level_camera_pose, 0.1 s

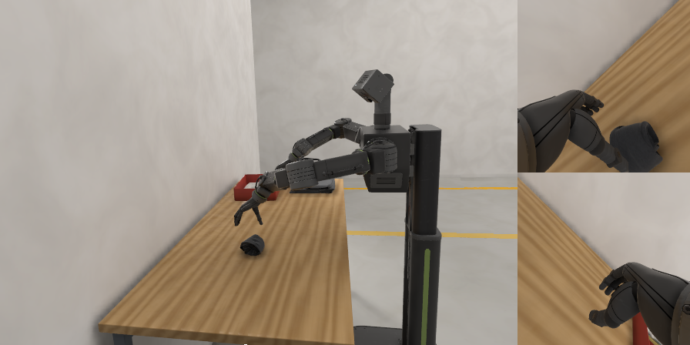R 91 468 1845, -10 99 2, -98 -10 15, 36, tips 12 15 104, 18 64 105, 3 63 105, -11 64 102, -23 66 92. L -70 549 1486, 1 100 0, 98 -1 -20, 81, tips 13 10 103, 18 -89 104, 3 -89 105, -11 -90 102, -23 -86 87. Base. Camera 676, -1 22 98, 100 6 0
R523617711490599502402490515036t500500500i500500500m500500500r500500500l500500500 L482637621501600500598499480081t500500500i500500500m500500500r500500500l500500500 B500500500

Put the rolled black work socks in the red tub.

R523617711490599502402490515035i500499500 L483638621499600500598501478080m500501500l500498500
